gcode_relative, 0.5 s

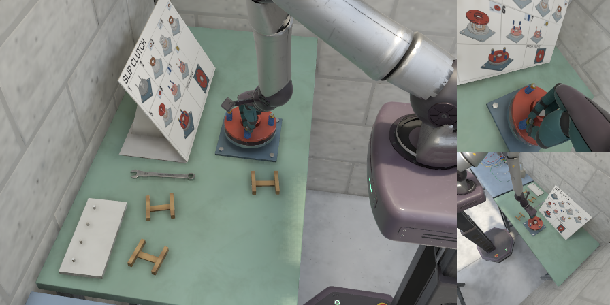R 419 -275 958, 0 0 -100, 49 -87 0, 0, tips 12 35 123, 16 56 125, 7 45 63, -10 43 56, -22 42 51. Base. Camera 308 679 1875, 11 -68 -73, -99 -16 0

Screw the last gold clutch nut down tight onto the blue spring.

G91 G1 X0.7 Y-0.4 Z-0.1 A-0.1 B-0.1 C-2.4 S0.0
